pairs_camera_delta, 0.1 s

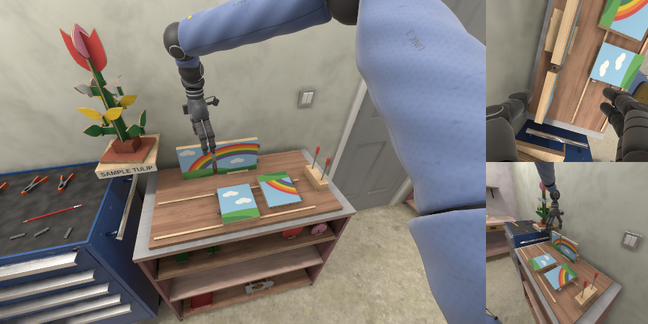R -163 -90 802, 0 77 64, 46 57 -68, 127, tips 0 -75 177, 15 75 179, -15 74 179. Base. Head -9 39. Camera 688, 0 -78 -63

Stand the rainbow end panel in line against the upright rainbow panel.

position x=+38 y=+13 z=-11 rotation rx=+0.9 ry=-7.3 rz=-5.8 grip=+25 thumb thumb_x=+0 thumb_y=-16 thumb_z=+0 index index_x=+0 index_y=+13 index_z=+0 middle middle_x=+0 middle_y=+16 middle_z=-1 | base forward=+0 left=+0 turn_left=+0.0
